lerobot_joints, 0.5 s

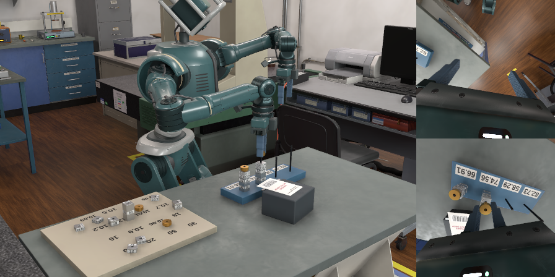R joints 77 58 -71 110 -93 100 -134, 428 -266 138, -1 0 -100, -9 100 0, 25. L joints 109 48 -95 118 -74 92 -110, 381 169 210, 0 0 -100, 0 100 0, 110. Torso joints 405. Base. Camera 879 -1665 678, -39 86 -32, 91 41 -1
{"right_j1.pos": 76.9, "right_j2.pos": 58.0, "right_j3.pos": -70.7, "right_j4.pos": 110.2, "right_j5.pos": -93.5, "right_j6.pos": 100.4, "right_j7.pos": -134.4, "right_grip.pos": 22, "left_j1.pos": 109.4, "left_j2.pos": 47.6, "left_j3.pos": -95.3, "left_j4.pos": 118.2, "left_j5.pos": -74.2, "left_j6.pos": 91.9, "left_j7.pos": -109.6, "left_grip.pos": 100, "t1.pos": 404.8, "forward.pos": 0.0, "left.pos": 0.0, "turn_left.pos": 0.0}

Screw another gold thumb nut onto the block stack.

{"right_j1.pos": 75.8, "right_j2.pos": 58.1, "right_j3.pos": -71.2, "right_j4.pos": 110.3, "right_j5.pos": -94.5, "right_j6.pos": 99.2, "right_j7.pos": -134.5, "right_grip.pos": 18, "left_j1.pos": 109.4, "left_j2.pos": 47.6, "left_j3.pos": -95.3, "left_j4.pos": 118.2, "left_j5.pos": -74.2, "left_j6.pos": 91.9, "left_j7.pos": -109.6, "left_grip.pos": 100, "t1.pos": 404.8, "forward.pos": -0.1, "left.pos": -0.1, "turn_left.pos": 0.0}
